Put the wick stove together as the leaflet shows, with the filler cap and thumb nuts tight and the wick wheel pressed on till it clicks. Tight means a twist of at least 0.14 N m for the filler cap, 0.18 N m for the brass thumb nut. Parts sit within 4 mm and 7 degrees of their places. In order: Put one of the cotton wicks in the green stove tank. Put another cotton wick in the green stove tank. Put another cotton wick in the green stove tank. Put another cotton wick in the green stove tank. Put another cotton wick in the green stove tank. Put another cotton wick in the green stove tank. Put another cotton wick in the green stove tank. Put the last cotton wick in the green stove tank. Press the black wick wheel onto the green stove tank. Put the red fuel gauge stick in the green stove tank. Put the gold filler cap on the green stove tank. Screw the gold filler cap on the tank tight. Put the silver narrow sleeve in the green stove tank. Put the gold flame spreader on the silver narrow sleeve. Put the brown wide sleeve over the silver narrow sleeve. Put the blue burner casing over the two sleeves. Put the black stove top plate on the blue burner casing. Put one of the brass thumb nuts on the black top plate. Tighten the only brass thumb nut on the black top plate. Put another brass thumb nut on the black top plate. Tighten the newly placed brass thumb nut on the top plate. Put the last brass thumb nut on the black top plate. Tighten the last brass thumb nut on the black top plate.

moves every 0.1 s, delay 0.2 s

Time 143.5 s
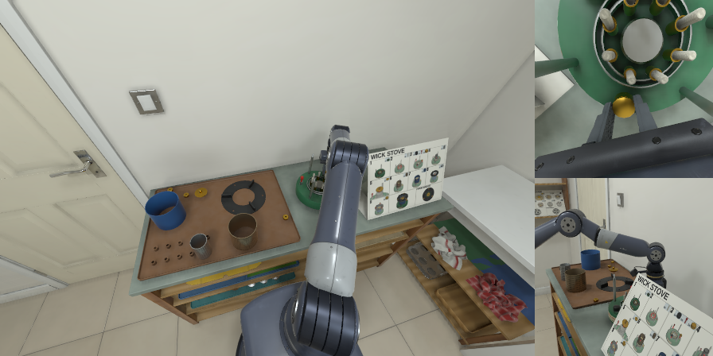C546 R578670425500600500400500510031e555583348 E484545

R499499499500496500514
R499499499500490500511
R500499499500472500500
R500499499500454500500
R500499499500446500500
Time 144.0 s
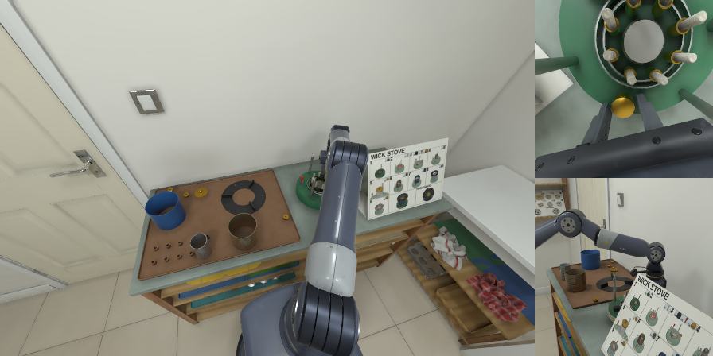C546 R578670425500600500400500498042e555583348 E484545

R500499499500444501500
R500499499500445501500
R500499499500445501500
R500499499500445501500
R500499499500444500500
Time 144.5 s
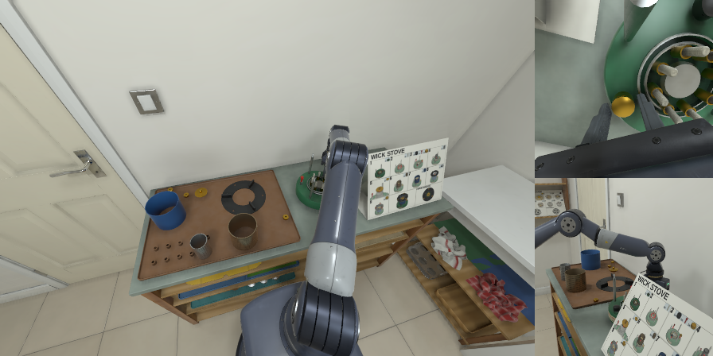C546 R578670425500600500448500414042e555583348 E484545

R500499499500445500500
R500498499500445501500
R500499498500444501500
R500499498500445500500
R500499499500445500500
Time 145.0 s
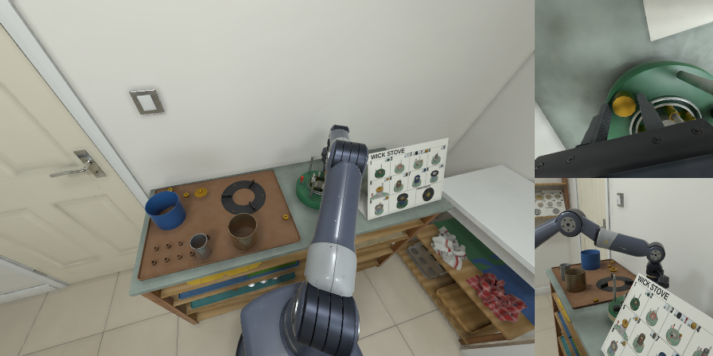C546 R578670425500600500548500413042e555583348 E484545

R500499499499444501500
R500499499499445501500
R500499499500446500500
R500499499500445500500
R499499499500444501500
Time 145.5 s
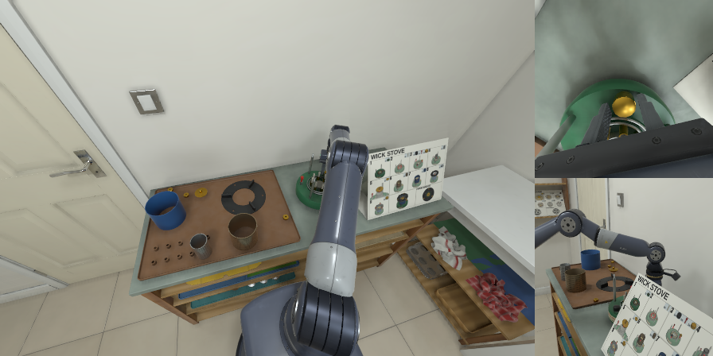C546 R578670425500600500599500487042e555583348 E484545

R500499499500445501500
R500499499500444500500
R500499499500445500500
R500499499500445500500
R500499499500444501500
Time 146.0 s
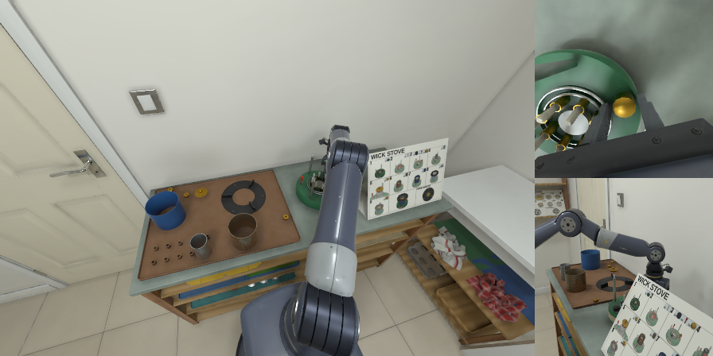C546 R578670425500600500553500585042e555583348 E484545

R500499499500445501500
R500499499500445500500
R500499499500444500500
R499499499500445500500
R500499499500449501500
